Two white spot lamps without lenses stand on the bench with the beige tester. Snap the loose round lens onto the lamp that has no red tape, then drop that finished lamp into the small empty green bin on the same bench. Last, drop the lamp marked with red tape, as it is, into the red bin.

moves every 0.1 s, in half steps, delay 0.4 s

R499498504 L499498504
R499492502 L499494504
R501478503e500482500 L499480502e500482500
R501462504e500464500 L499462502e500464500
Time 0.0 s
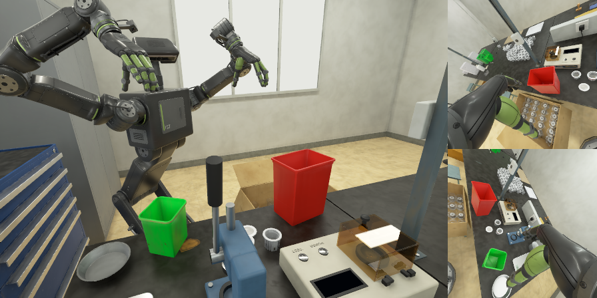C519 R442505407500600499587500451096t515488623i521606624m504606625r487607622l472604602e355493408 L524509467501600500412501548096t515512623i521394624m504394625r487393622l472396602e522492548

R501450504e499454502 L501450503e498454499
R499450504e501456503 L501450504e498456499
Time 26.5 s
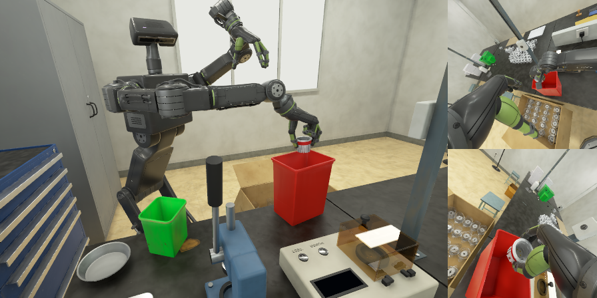C519 R567560431512599498598489517039t516520624i524574626m505572625r490543556l478542551e464516409 L524493468500600500412501548096t515512623i521394624m504394625r487393622l472396602e522475548

R496524501
R496546501
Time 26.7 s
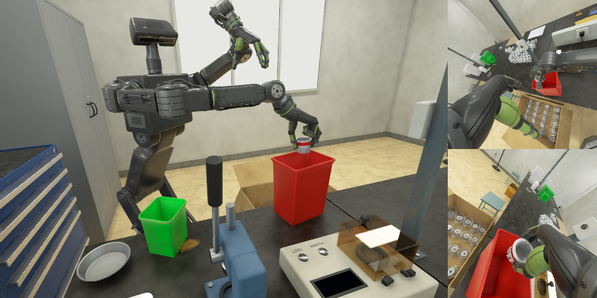C519 R567560431512599498598489517039t516520624i524574626m505572625r490543556l478542551e464516409 L524493468500600500412501548096t515512623i521394624m504394625r487393622l472396602e522475548

R498566499
R498580499
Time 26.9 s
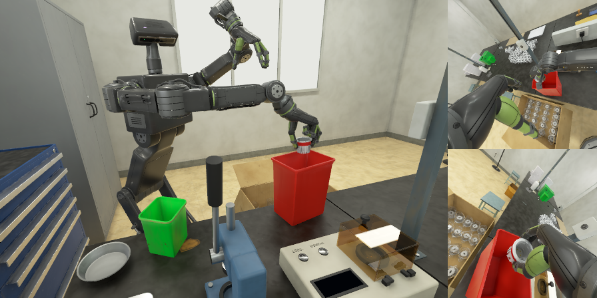C519 R567561431512599498598489517039t515520624i524574625m505572625r490543556l478542551e464516409 L524493468500600500412501548096t515512623i521394624m504394625r487393622l472396602e522475548

R496584501
R496578501
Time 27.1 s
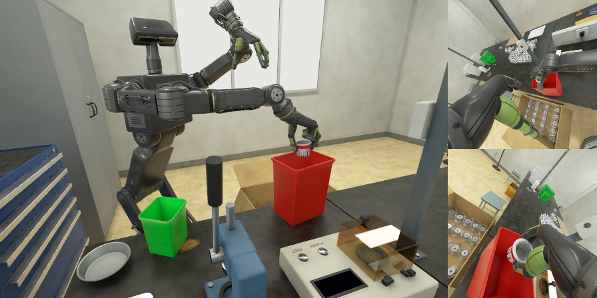C519 R567566431511599498598489517039t515520624i524574625m505572625r490543556l478542551e464519409 L524493468500600500412501548096t515512623i521394624m504394625r487393622l472396602e522475548

R497568501e506530515
R497554501e510510514
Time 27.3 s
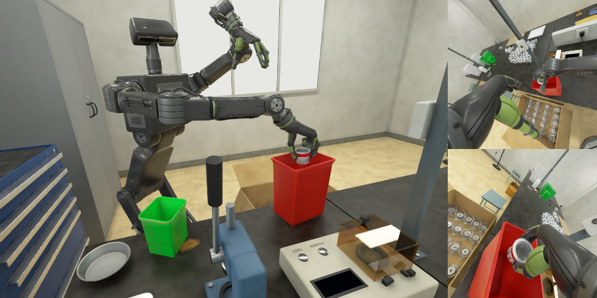C519 R567575431511599498598489517039t515520624i524574625m505572625r490543556l478542551e464523410 L524493468500600500412501548096t515512623i521394624m504394625r487393622l472396602e522475548

R496534501e509496511
R497516501499502497500e508494509
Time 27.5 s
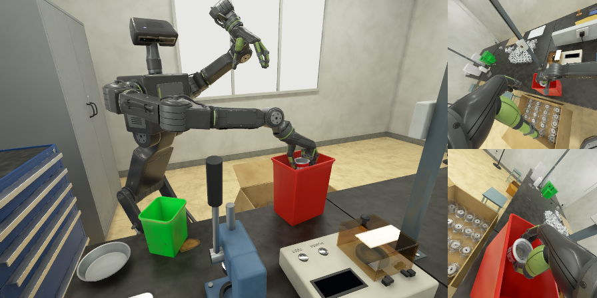C519 R567585431511599498598489517039t515520624i524574625m505572625r490543556l478542551e464528411 L524493468500600500412501548096t515512623i521394624m504394625r487393622l472396602e522475548

R497506501e504498506
hold
